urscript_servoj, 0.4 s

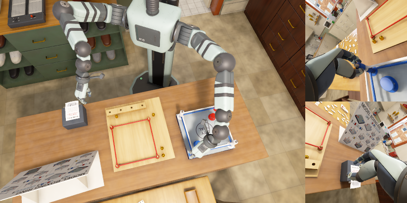R joints 129 34 60 103 61 5 -22, 562 -168 194, 0 0 -100, 100 -1 0, 18, tips 12 18 104, 13 61 105, 5 36 62, -8 34 55. L joints 126 44 9 63 -2 -41 -64, 606 436 124, -1 -2 -100, -89 46 0, 14, tips 12 -26 104, 20 -52 105, 5 -53 105, -9 -36 48. Torso joints 756. Base. Camera 837 313 1137, -37 -15 -92, -36 93 -1
servoj([2.2564, 0.5854, 1.0456, 1.7909, 1.0715, 0.0807, -0.3861]) # right
rq_move(197) # right
set_thumb([0.012, 0.018, 0.104]) # right
set_index([0.013, 0.061, 0.105]) # right
set_middle([0.005, 0.036, 0.062]) # right
set_ring([-0.008, 0.034, 0.055]) # right
servoj([2.2045, 0.7641, 0.1633, 1.0929, -0.0299, -0.7135, -1.1091]) # left
rq_move(211) # left
set_thumb([0.012, -0.026, 0.104]) # left
set_index([0.020, -0.052, 0.105]) # left
set_middle([0.005, -0.053, 0.105]) # left
set_ring([-0.009, -0.036, 0.048]) # left
set_torso([0.756])
set_base([0.000, 0.000, 0.0000])

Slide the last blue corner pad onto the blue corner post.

rq_move(196) # right
set_thumb([0.013, 0.017, 0.104]) # right
set_ring([-0.008, 0.034, 0.054]) # right
servoj([2.1824, 0.7675, 0.1696, 1.0874, -0.0396, -0.7032, -1.1107]) # left
rq_move(255) # left
set_thumb([0.012, -0.032, 0.102]) # left
set_index([0.019, -0.048, 0.104]) # left
set_middle([0.005, -0.051, 0.105]) # left
set_base([0.000, 0.000, -0.0002])
